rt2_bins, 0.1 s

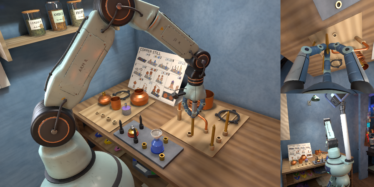R -208 -492 951, 1 -1 -100, 57 -82 1, 7, tips 0 -10 146, 11 6 146, -10 5 146. Base. Camera -579 149 1472, 64 -59 -49, -71 -70 -8

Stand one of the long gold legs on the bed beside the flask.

0 142 140 129 127 127 132 255 128 128 128 128 128 128 128 128 128 128 128 128
